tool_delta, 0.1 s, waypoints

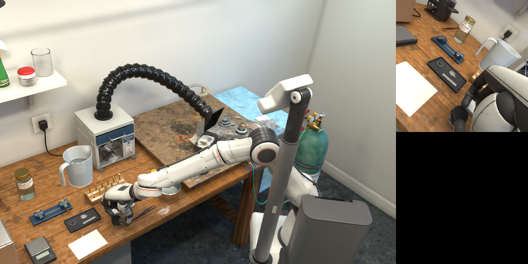R -240 1195 1066, -7 100 0, -80 -6 59, 16, tips 23 39 155, 24 90 157, 9 64 89, -14 61 79, -31 59 72. Camera 1222, 4 58 82, 100 -7 0

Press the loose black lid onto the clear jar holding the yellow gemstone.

R500499503500500500484t500507497i501492497m500499500r500500500l501500501
